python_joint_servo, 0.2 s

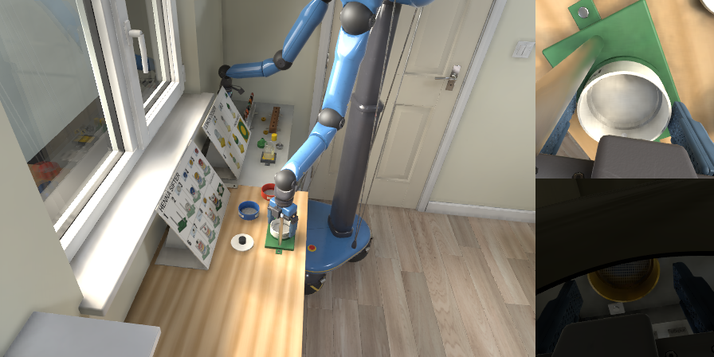R joints 25 20 57 0 -77 -9, 496 -407 75, 0 0 -100, -26 -97 0, 94. L joints 45 7 70 0 -76 -5, 348 487 45, 0 0 -100, 64 -77 0, 94. Torso joints 830. Base. Camera 597 1503 1076, -14 -78 -61, -99 15 4
right.servo_j([0.429, 0.343, 1.003, -0.002, -1.347, -0.164])
right.gripper.move(0.094)
left.servo_j([0.791, 0.121, 1.215, -0.001, -1.332, -0.095])
left.gripper.move(0.094)
torso.move(0.830)
base.move(0.000, 0.000, 0.000)

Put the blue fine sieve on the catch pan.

left.servo_j([0.791, 0.087, 1.378, -0.001, -1.460, -0.095])
